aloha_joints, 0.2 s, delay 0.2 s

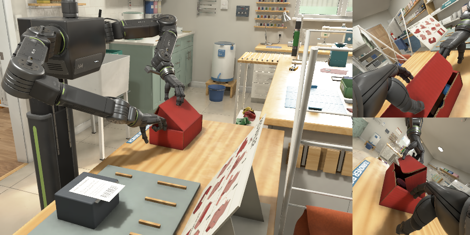R joints 72 62 -103 106 -45 12 112, 491 -147 65, 19 34 -92, 45 80 39, 71, tips 13 -2 104, 20 83 105, 5 81 105, -9 34 56, -18 33 50. L joints 99 38 -119 119 33 -39 92, 495 26 138, 7 -26 -96, -89 42 -18, 55, tips 14 -7 104, 20 -75 105, 5 -74 105, -9 -34 55, -18 -33 50. Torso joints 759. Base. Camera 943 -1160 535, -32 88 -34, 94 35 2
[1.734, 0.668, -2.072, 2.078, 0.570, -0.686, 1.602, 0.68, 0.014, -0.007, 0.104, 0.020, -0.075, 0.105, 0.005, -0.074, 0.105, -0.009, -0.034, 0.055, -0.018, -0.033, 0.050, 1.265, 1.078, -1.804, 1.843, -0.784, 0.202, 1.961, 0.88, 0.013, -0.002, 0.104, 0.020, 0.083, 0.105, 0.005, 0.081, 0.105, -0.009, 0.034, 0.056, -0.018, 0.033, 0.050, 0.759, 0.000, 0.000, 0.000]

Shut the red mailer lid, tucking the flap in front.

[1.474, 0.768, -1.946, 2.142, 0.061, -0.763, 1.756, 0.40, 0.013, -0.016, 0.105, 0.020, -0.069, 0.106, 0.005, -0.069, 0.105, -0.009, -0.034, 0.053, -0.018, -0.033, 0.048, 1.279, 1.066, -1.828, 1.832, -0.794, 0.202, 1.975, 0.69, 0.013, -0.002, 0.104, 0.020, 0.072, 0.107, 0.005, 0.081, 0.105, -0.009, 0.034, 0.055, -0.018, 0.033, 0.050, 0.758, 0.000, 0.000, 0.000]
